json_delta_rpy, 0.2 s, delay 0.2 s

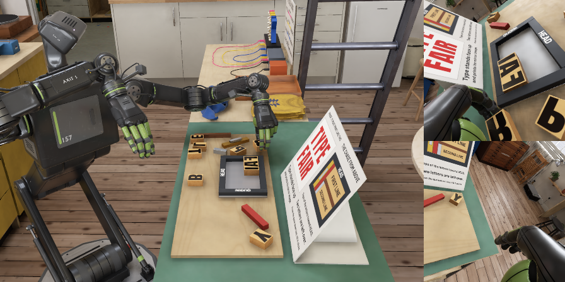R 424 30 264, 0 0 -100, 100 0 0, 96, tips 15 -12 123, 21 106 124, 4 106 125, -13 107 122, -28 104 102. L 392 552 58, 0 -1 -100, -87 49 0, 45, tips 15 -17 125, 23 -77 126, 6 -77 125, -10 -41 58, -21 -41 53. Base. Camera 1362 -490 828, -68 56 -47, 65 76 -3

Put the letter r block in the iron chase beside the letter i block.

{"left": {"position": {"x": 22.1, "y": -33.4, "z": 8.8}, "rotation": {"roll": 0.1, "pitch": 0.2, "yaw": 16.0}, "grip": 0.32}}
